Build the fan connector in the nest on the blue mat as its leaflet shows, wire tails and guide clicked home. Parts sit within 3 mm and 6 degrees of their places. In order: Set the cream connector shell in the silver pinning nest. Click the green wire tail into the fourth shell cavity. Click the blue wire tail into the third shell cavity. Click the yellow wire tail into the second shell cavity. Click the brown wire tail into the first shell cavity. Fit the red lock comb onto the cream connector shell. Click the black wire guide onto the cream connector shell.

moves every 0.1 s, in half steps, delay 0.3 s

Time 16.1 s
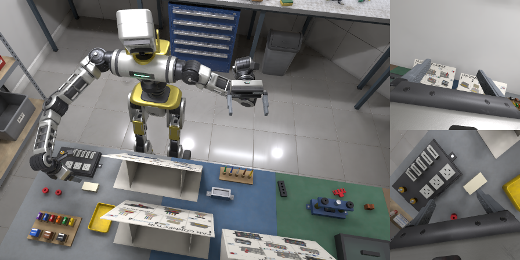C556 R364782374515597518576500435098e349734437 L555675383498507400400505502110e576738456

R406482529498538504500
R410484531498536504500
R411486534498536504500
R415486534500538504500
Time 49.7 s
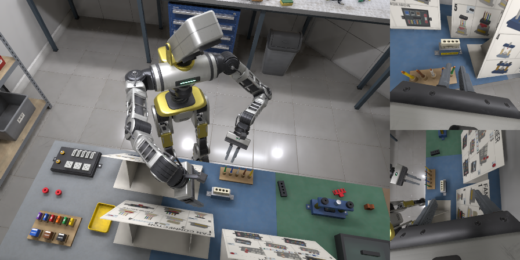C556 R513714328552585500500500400089e455704383 L552776388464563430411500545019e605767485

R428464478497534486500
R428468485496534488500
R426474491495536489500
R426476499494536491500
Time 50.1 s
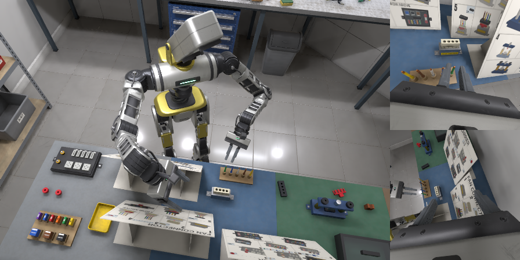C556 R499705322558579484473500404089e443706382 L552776388464563430411500545019e605767485

R426482506494536491500e439532512
R428486514494536491500e439534515
R429494522496536492500e439536519 Le498500499
R433500532494536494500e437538525
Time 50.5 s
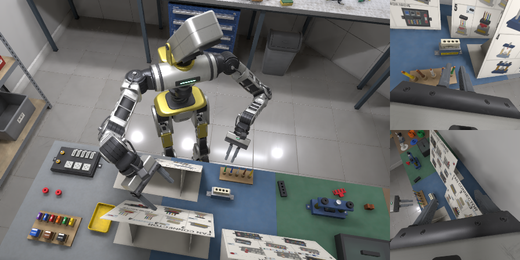C556 R481698320558573463446499416089e426713384 L552776388464563431411500545019e605767485

R435506543494536494500
R438512552494536494500
R444518561492536494500
R451524569492538494500
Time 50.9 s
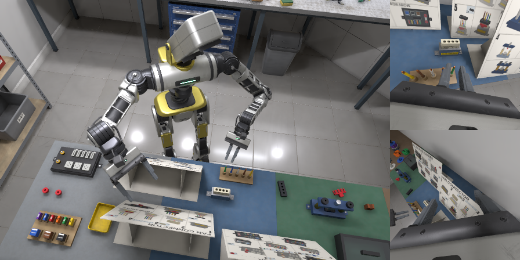C556 R468697325551568447428500431089e416718387 L552776388465563431411500545019e605767485

R461528573492536494500e427516559
R471528572492534497500e432502558
R482522553494528498500
R490514529495520497500
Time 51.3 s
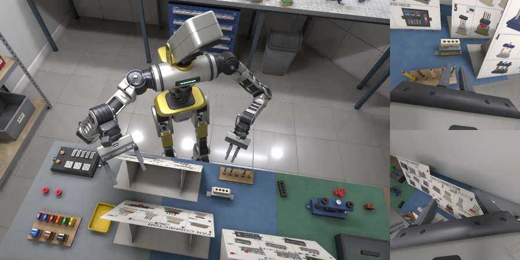C556 R455700337537562431412500453089e401726396 L552776388464562431411500545019e605767485

R496508509497510498500
hold
hold
R500500500502500501500
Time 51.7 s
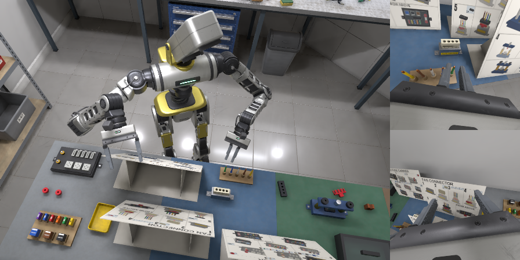C556 R451705348523557421404500473089e391726405 L552776388464563431411500545019e605767485

hold
hold
L496520495
L492540487501500498500
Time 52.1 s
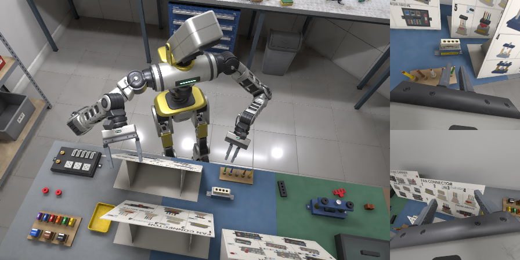C556 R451705349521557421403500474089e391726405 L552776388465563430411500545019e605767485

L491552484
L491550484
L493544488
L494534491
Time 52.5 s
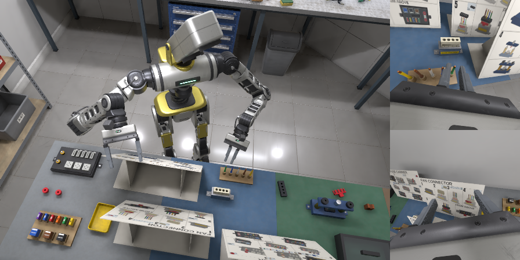C556 R451705349521557421403500474089e391726405 L551780387465563431411500545019e603769485

L496524492
L497516493
L499510497
L500506500
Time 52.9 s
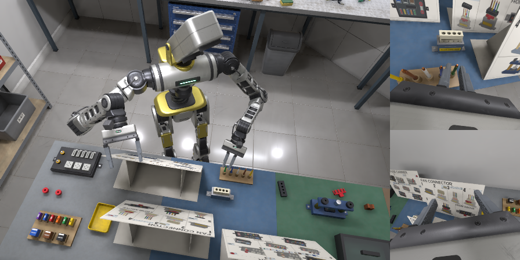C556 R451705349521557421403500474089e391726405 L550789384465563431411500545019e600772485

hold
hold
L500500500500500500481
hold
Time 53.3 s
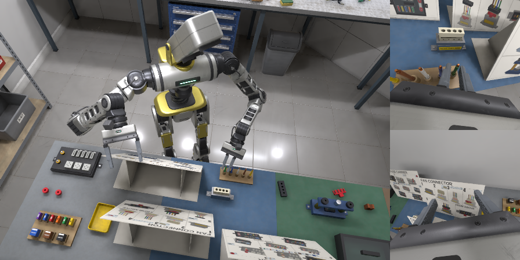C556 R451705349521557421403500474089e391726405 L549792383465563431411500545019e599773485

hold
hold
hold
hold
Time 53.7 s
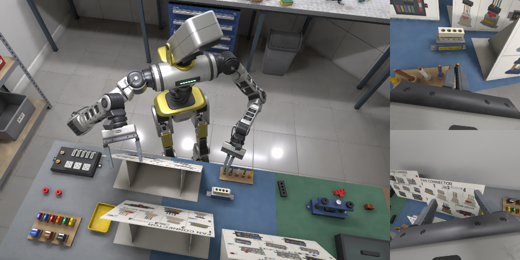C556 R451705349521557421403500474089e391726405 L549792383465563431411500545005e599773485

L500482500
L500462500
L500450500
L499446497
L495450489
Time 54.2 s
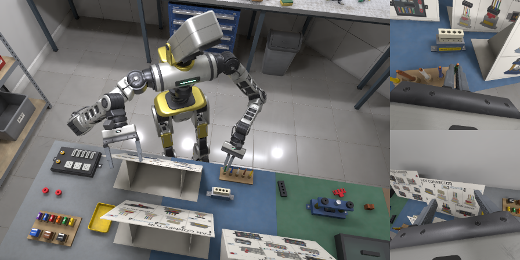C556 R451705349521557421403500474089e391726405 L549789383465563431411500545005e599772485

L488458475500502500500
L474466449
L465472423500504500500
L458474412500506500500
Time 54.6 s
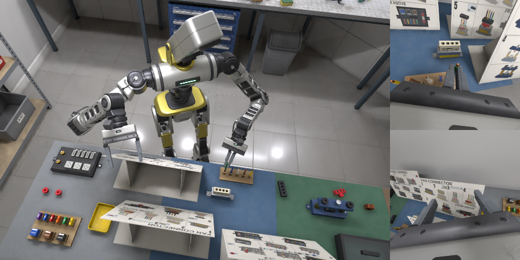C556 R451705349521557421403500474089e391726405 L548778381465563431411500546005e600770477

L460476413500508500500
L464480428500508500500
L474486446500506500500
L487492472
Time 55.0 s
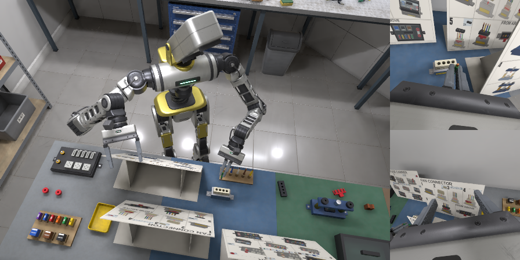C556 R451705349521557421403500474089e391726405 L540772363462564433413500549005e592769458

hold
L500500500
hold
L500502500
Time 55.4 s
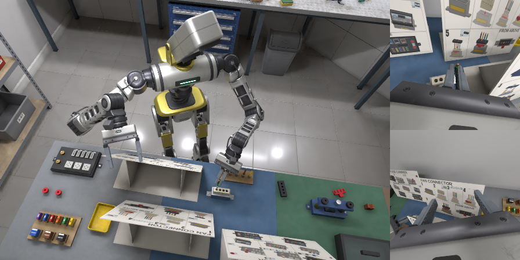C556 R451705349521557421403500474089e391726405 L537770356460564434414500552005e589766450

L501512498
L501522498
L503526499
L502524501
L500522500
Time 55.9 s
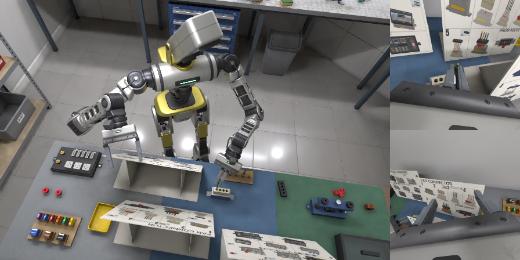C556 R451705349521557421403500474089e391726405 L537772356460564434414500552005e589767451

L500522500
L500524500
L500526500
L500526500
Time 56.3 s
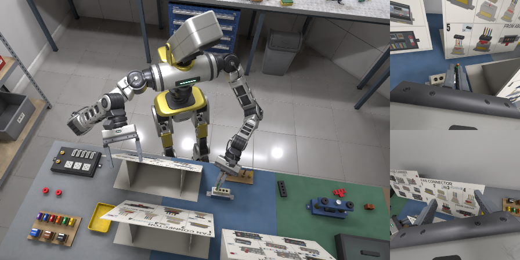C556 R451705349521557421403500474089e391726405 L537777356460564434414500552005e588769453

L500524500
L500524500
L500522500
L502520501500500500500
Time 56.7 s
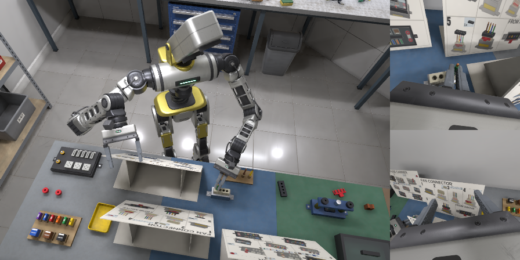C556 R451705349521557421403500474089e391726405 L537783356460563434414500552005e588770455

L502524501
L501524498
hold
hold
